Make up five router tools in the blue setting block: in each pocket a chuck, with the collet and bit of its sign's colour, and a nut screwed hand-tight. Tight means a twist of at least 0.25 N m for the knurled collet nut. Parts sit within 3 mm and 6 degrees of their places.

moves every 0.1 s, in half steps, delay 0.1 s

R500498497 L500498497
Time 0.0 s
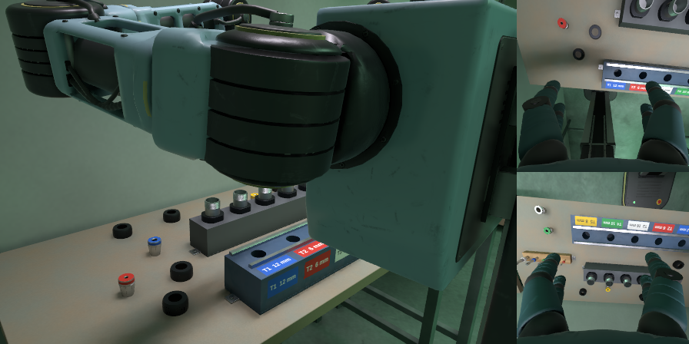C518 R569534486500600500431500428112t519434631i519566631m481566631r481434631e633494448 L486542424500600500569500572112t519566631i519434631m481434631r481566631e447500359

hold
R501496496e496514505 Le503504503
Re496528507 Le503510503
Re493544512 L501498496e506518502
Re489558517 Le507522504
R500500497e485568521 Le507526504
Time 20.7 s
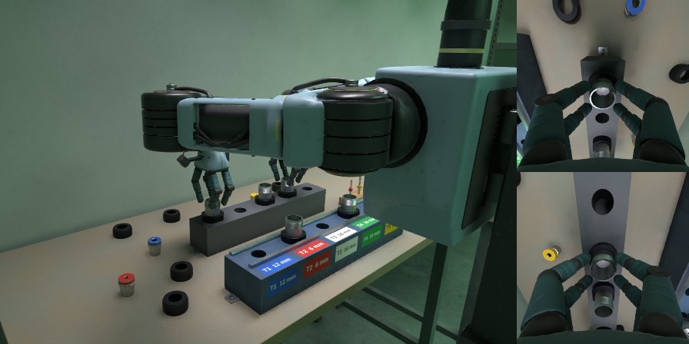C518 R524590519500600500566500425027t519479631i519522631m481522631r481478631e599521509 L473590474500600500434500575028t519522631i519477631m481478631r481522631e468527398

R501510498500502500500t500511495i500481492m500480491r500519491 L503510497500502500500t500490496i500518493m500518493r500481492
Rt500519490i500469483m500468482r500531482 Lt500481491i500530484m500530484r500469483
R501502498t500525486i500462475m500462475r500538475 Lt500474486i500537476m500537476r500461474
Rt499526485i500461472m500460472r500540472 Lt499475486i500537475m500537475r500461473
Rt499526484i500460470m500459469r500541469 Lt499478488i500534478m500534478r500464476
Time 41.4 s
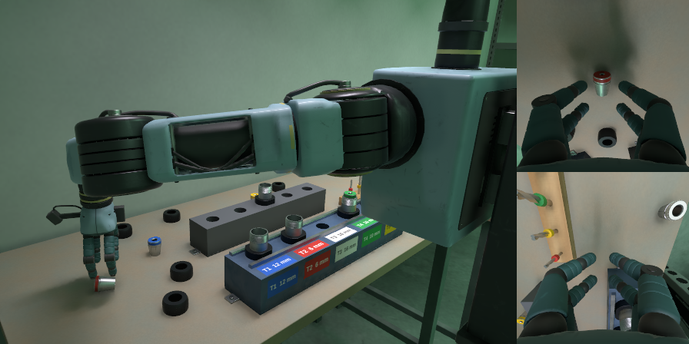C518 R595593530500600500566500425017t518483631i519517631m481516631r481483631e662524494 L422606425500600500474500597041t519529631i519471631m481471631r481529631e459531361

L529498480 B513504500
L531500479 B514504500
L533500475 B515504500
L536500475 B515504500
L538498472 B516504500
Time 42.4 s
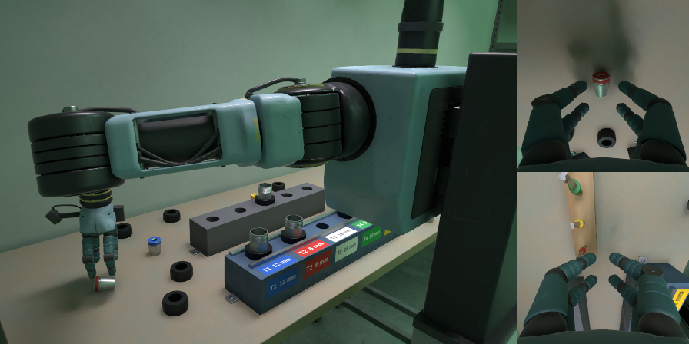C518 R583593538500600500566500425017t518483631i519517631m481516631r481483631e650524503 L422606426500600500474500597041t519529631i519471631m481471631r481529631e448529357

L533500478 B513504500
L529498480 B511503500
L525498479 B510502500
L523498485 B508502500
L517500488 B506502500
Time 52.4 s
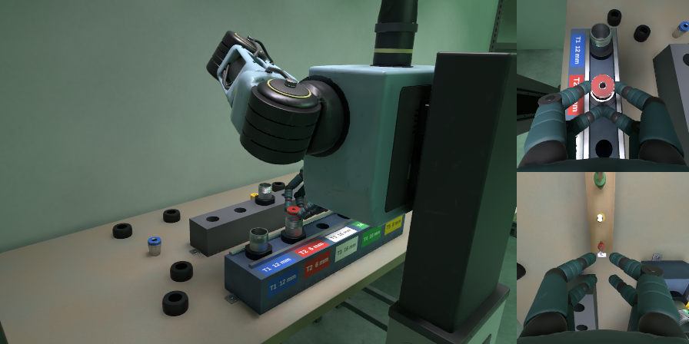C518 R576593543500600500566500425017t518483631i519517631m481516631r481483631e643524508 L525587450453580462437500577023t518520630i519480631m481495625r481504625e489506444

hold
L500504497
hold
hold
R497504500 L500500497500502500500t500483494i500529486m500516491r500484491
R494512501 Lt500499500i500499500m500501500r500501500
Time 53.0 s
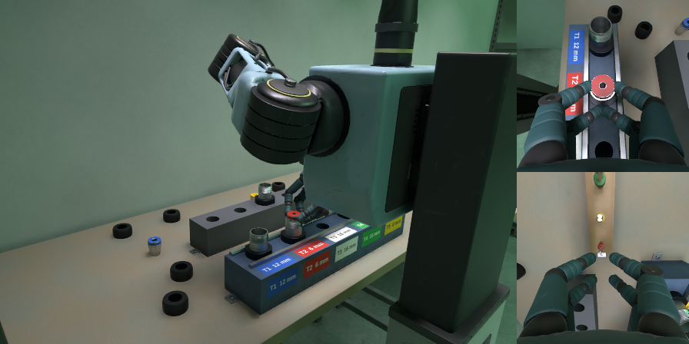C518 R576593543500600500566500425017t518483631i519517631m481516631r481483631e643524508 L525589450454580462437500577023t518520630i519480631m481495625r481505625e490507444

R494528501 Lt500502500i500498500m500498500r500502500
R496544499 Lt500504500i500496500m500496500r500504500
R498556499 Lt500509500i500493500m500486502r500513502
R500562497 Lt500510500i500492500m500483504r500517504
R500552497 Lt500506500i500493500m500484504r500517504
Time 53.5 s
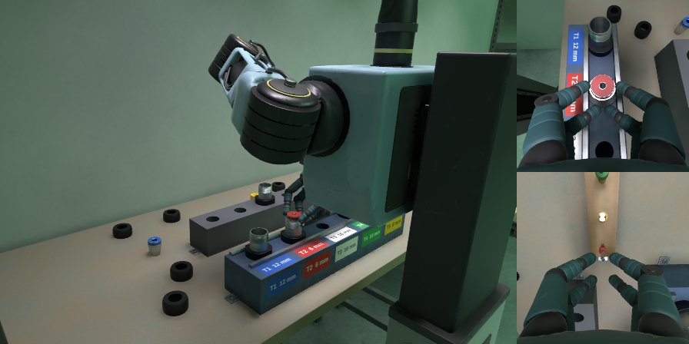C518 R575600544500600500566500425017t518483631i519517631m481516631r481483631e641525509 L525589450453580462437500578036t518526631i519474631m481487627r481512627e490507444

R501540496t500506500i500494500m500495500r500505500 L500498497t500501500i500498500m500488503r500512503
R500522497 L501490498r500507502
R500510497500502500500t500506500m500495500 L503478503m500495501r500504501
Rt500502499i500498499m500499500r500501500 L501456506i500501500r500503501
Rt500507496i500489495m500491496r500508496 L492436506501498498500
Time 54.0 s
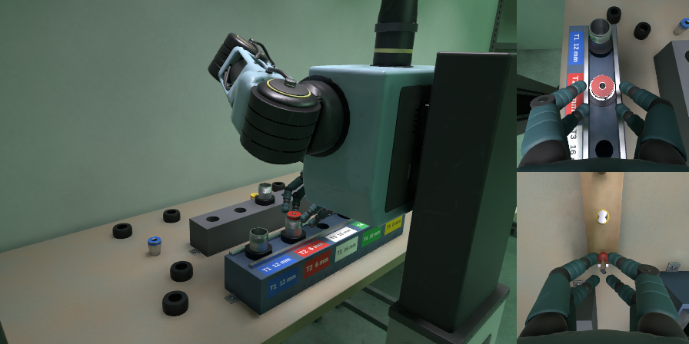C518 R575607544500600500566500425010t518488632i519514632m481512631r481488631e639526510 L525588450453580462437500578043t518529631i519470631m481472630r481527631e490506444

Rt500512494i500480490m500484492r500516492 L465424505508498491500
Rt500516492i500475487m500479488r500521489 L432424501515498481500
Rm500484491 L402436500520500475500
L383452497524500471500
L378464498524500471500
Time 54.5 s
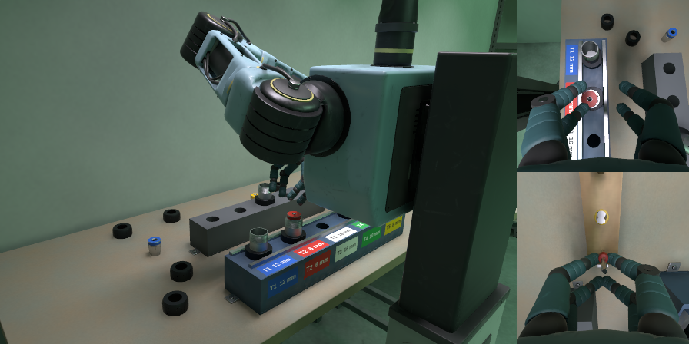C518 R575607544500600500565500424006t518489630i519512631m481505628r481494628e639526511 L515575452462587468437500577042t518529631i519470631m481471631r481529631e478498437

L375474498524500471500
L375482498524500471500
L376488499524500471500
L386492500526500472500
L400494498526500472500
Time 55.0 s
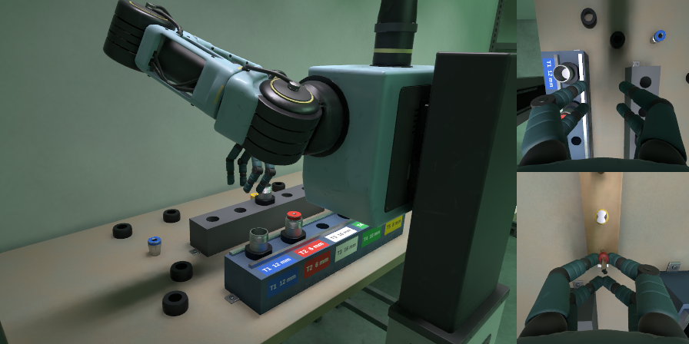C518 R575607544500600500565500424006t518489630i519512631m481505628r481494628e639526510 L490570453483597485437501578042t518529631i519471631m481471631r481529631e449497406

L423494499526500472500
R501498498 L447494498526500472500
L468496497519500480500
hold
hold
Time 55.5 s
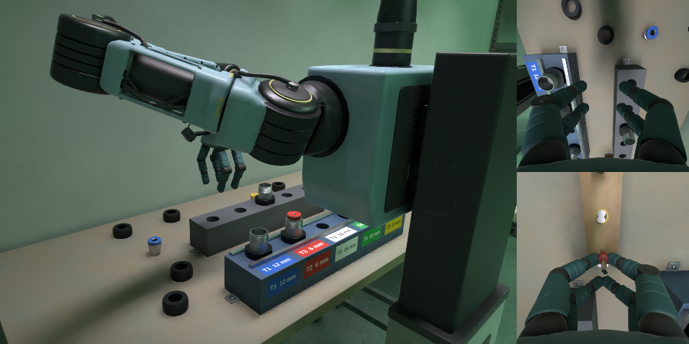C518 R575607543500600500565500424006t518489630i519512631m481505628r481494628e639526510 L480570453499600499437500578042t518529631i519471631m481471631r481529631e442502389

hold
L501498498
hold
hold
hold
R500498497
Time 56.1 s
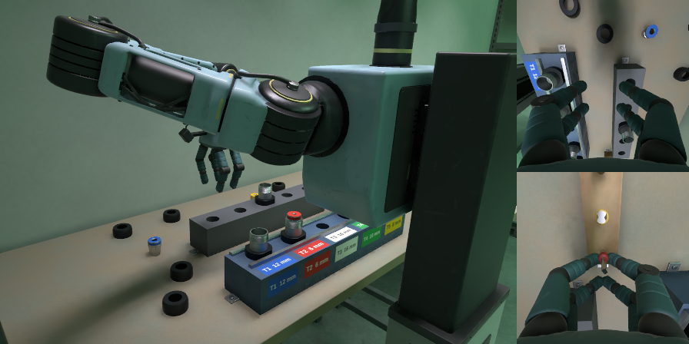C518 R575607544500600500565500424006t518489630i519512631m481505628r481494628e639526510 L479569453500600500437500578042t518529631i519471631m481471631r481529631e442503387

hold
hold
R500478497t500514494i500475487 L485500503498500499500t500498500i500504499m500503500r500496499
R500454497 L466500511t500493499i500512498m500511498r500488497
R500414497 L432500527t500498500i500505499m500504500r500495499
R495384493 L403500539500498500500t500491498i500513497m500513497r500487497
